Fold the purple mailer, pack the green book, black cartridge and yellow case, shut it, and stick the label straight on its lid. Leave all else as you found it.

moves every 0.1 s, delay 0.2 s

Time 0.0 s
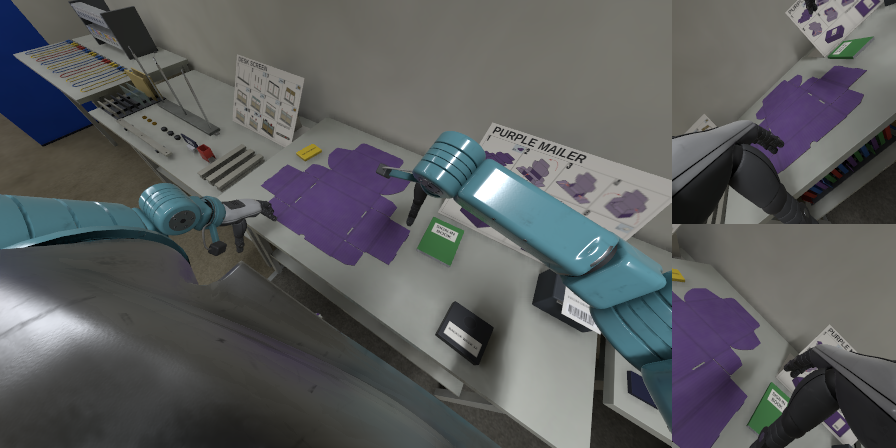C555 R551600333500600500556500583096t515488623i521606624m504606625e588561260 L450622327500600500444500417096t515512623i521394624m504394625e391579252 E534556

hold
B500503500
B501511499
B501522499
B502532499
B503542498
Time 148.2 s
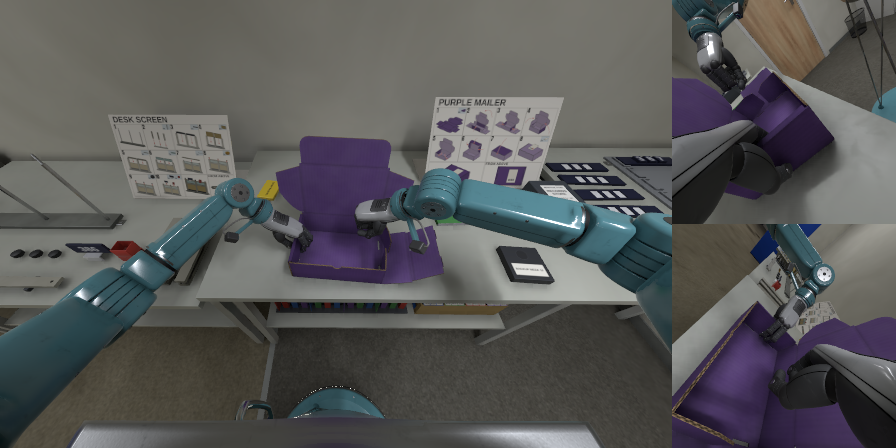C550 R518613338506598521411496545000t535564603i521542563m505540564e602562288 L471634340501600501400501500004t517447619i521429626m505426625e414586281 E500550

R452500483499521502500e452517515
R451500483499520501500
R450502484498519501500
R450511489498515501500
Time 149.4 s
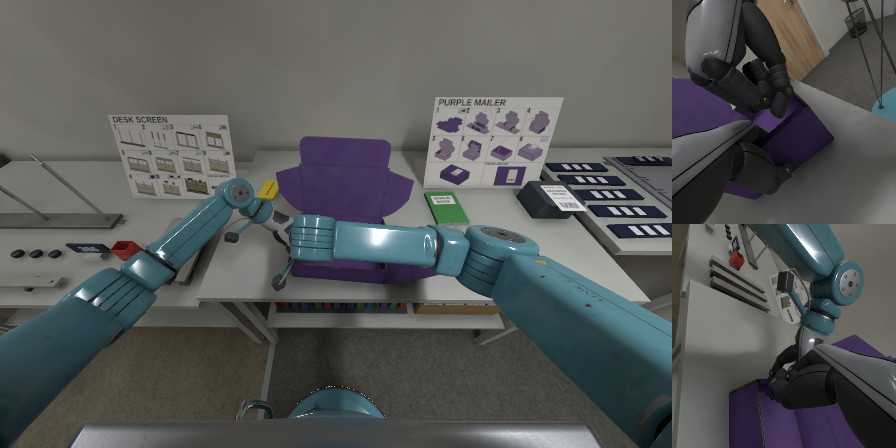C550 R479618327512598513439497580000t534565602i521542563m505540564e562575295 L471634340501600501400501500004t517447618i521429626m505426625e414586281 E500550

R502508503504499503500
R502510501
R502511500e503502499
R501511500
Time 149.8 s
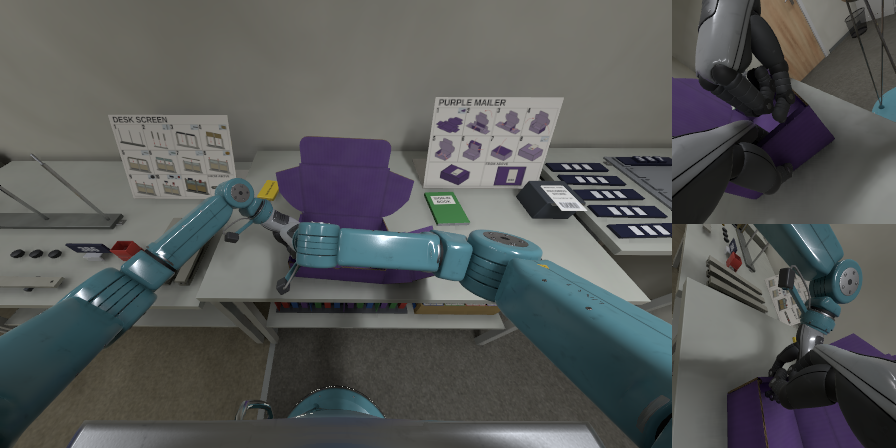C550 R480621328508598517439491579000t534565602i521542563m505540564e564578294 L471634340501600501400501500004t518447619i522430626m504426624e414586281 E500550

R502512501
R503515501t500499502
R503516501
Rt500498504
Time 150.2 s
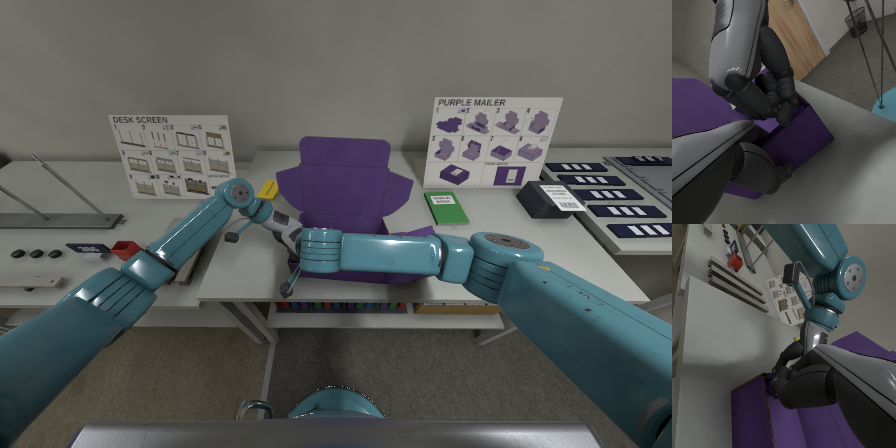C550 R480623328506598518439490578000t534567598i521542563m505540564e565578294 L471634341501600501400501500004t517447619i522430626m504426624e414586282 E500550

R502514502t501497506
Rt501496507
Rt501496508
Rt500495509 L500501502500500500500
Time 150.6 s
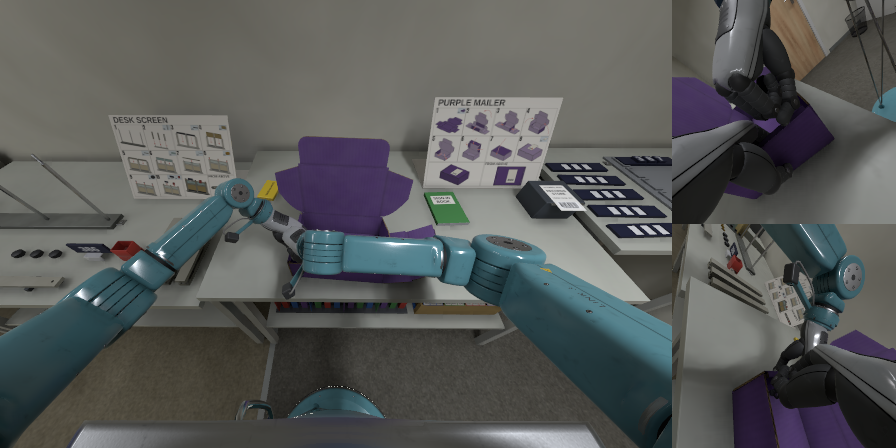C550 R480623328505598518439489578000t534568597i521542563m505540564e566579293 L471634341501600501400501500004t517447619i522429626m504426624e414586282 E500550

Rt500495508
Rt500494508 L500502501
Rt500493509 L500502501
Rt500493510 L500501501500500500500
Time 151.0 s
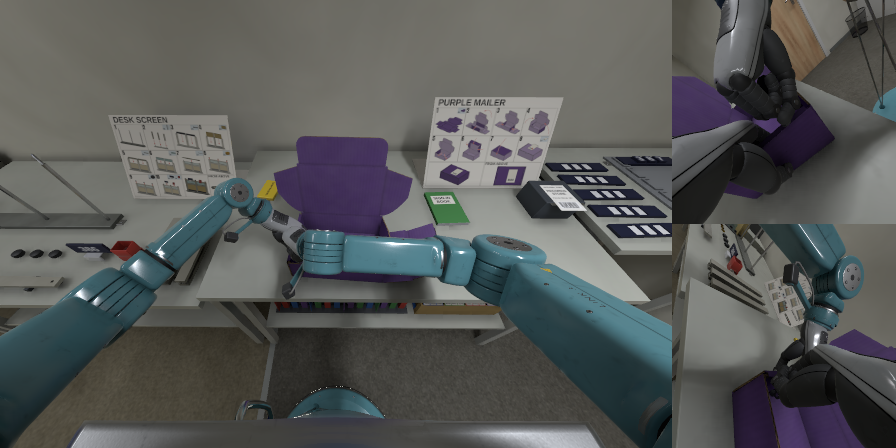C550 R480623328505598518439489578000t534568597i521542563m505540564e566579293 L471634341501600501400501500005t518447619i522429626m504426625e413586281 E500550

hold
Rt500492511
Rt499491511
Rt499490512 Li498518495
R503516502t499489512 Lt502490495i499509499m500502500
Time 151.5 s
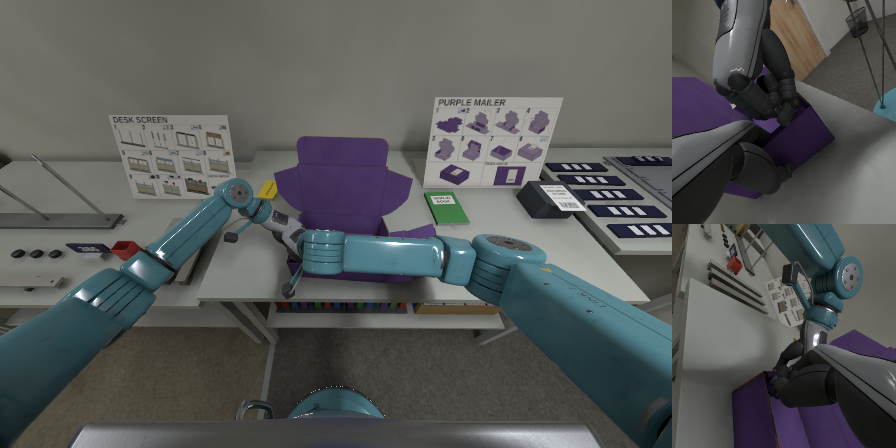C550 R480623328505598518439488578000t534568599i521542563m505540564e566578293 L471634341501600501400501500005t518447619i522429626m504426625e413586281 E500550

R504518502t500489512 Lt500501500i501500500m500499500
R504520502t500489512 Li501499500
R504522502t500488513 Lt501501500i500498500m500498500
R504522501 Lt501501500i500498500m500498500
